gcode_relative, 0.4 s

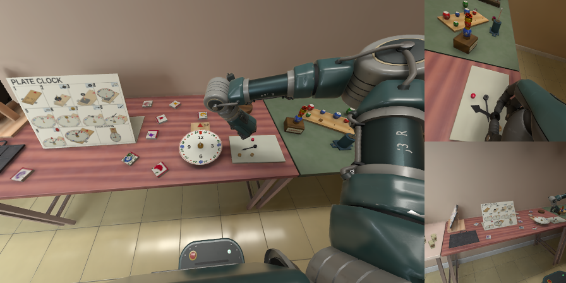R 501 -153 119, 28 1 -96, -32 -94 -11, 4, tips 18 34 106, 18 60 107, 6 45 63, -10 42 56, -22 42 51. Base. Head -5 52. Camera 129 -9 541, 62 -5 -79, -8 -100 0

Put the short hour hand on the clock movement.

G91 G1 X0.1 Y44.8 Z-0.2 A-4.6 B2.9 C24.1 S0.4
